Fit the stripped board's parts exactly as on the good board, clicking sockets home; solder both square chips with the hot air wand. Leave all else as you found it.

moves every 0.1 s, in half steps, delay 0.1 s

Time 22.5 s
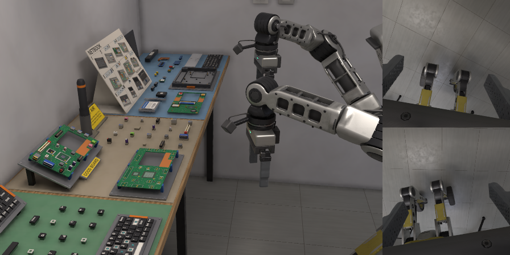C524 R559622587500600500491500600110e613595627 L545644501500600500491500600110e603601460

hold
R500498500 L500498500
R500490500e500490500 L500490500e500490500
R500480500e500480500 L500480500e500480500
R500470500e500470500 L500470500e500468500
R500462500e500462500 L500464500e500462500
R500454500e500456498 L500454500e500458500
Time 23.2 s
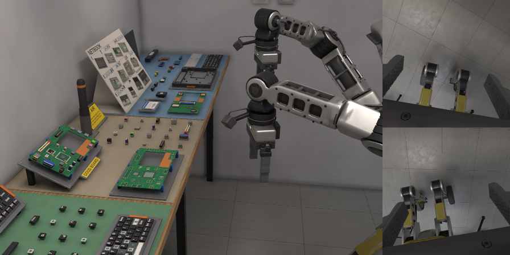C524 R559618587500600500491500600110e613591627 L545640501500600500491500600110e603598460

R500446500e501454496 L500446500e499456504
R500448500e501454496 L500448500e501456504
R500456500e500458498 L500456500e500458502
R500464500e500462502 L500464500e500460498
R500462500e500460502 L500462500e500460498
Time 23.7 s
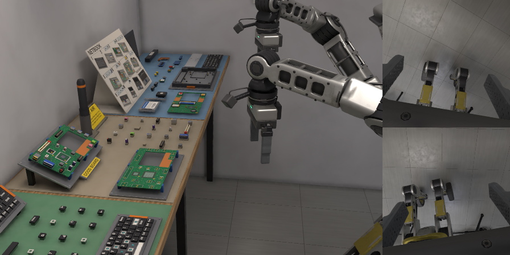C524 R559605587500600500491500600110e613579626 L545627501500600500491500600110e603586461

R500458500e500458500 L500458500e500458500
R500460500e500458500 L500458500e500458500
R500460500e500458500 L500458500e500458500
R500460500e500458502 L500460500e500458500
R500458500e500458500 L500458500e500458500
